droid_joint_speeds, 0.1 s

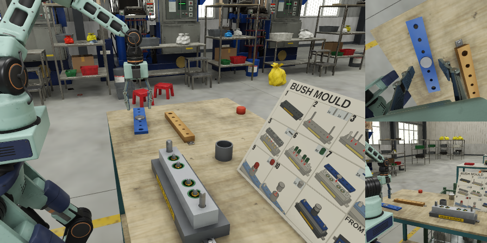R joints -69 41 -55 107 42 54 93, 447 223 74, 1 1 -100, 99 -14 0, 78. Torso joints 352. Base. Camera 289 -852 431, 29 88 -38, 95 -32 -1

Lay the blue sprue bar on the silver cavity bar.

[0.08, 0.10, 0.12, 0.04, 0.11, -0.14, -0.08, 0.44, 0.000, 0.000, 0.000, 0.00]
